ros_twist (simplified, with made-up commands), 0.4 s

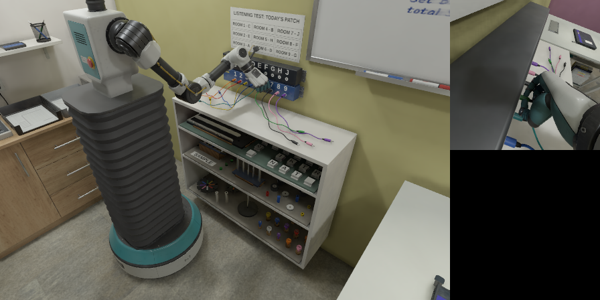R 579 -341 957, 36 7 -93, -3 -100 -9, 0, tips 17 36 106, 18 56 109, 7 45 63, -10 43 56, -22 42 50. Base. Camera -525 -1111 1549, 59 56 -58, 67 -74 -3

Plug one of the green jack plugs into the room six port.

twist: {linear: {x: -0.007, y: 0.002, z: -0.001}, angular: {x: 0.00, y: 0.00, z: 0.00}}
gripper: {position: 0.000}
thumb: {thumb_x: -0.003, thumb_y: -0.003, thumb_z: 0.003}
index: {index_x: 0.000, index_y: -0.002, index_z: -0.002}
middle: {middle_x: 0.000, middle_y: 0.000, middle_z: 0.000}
ring: {ring_x: 0.000, ring_y: 0.000, ring_z: 0.000}
little: {little_x: 0.000, little_y: 0.000, little_z: 0.000}
cmd_vel: {linear: {x: 0.000, y: 0.000}, angular: {z: 0.000}}
